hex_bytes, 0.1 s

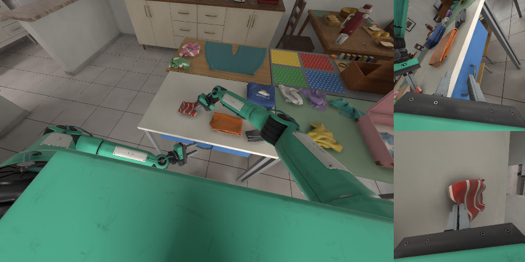R -3 671 593, -63 76 14, -75 -65 16, 2. L -11 684 309, 79 33 52, 5 81 -59, 36. Base. Head 12 58. Camera 1501, 0 85 53, 100 0 0

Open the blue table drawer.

800800800800800800FFF7F983883C840790845AC4800800800800800
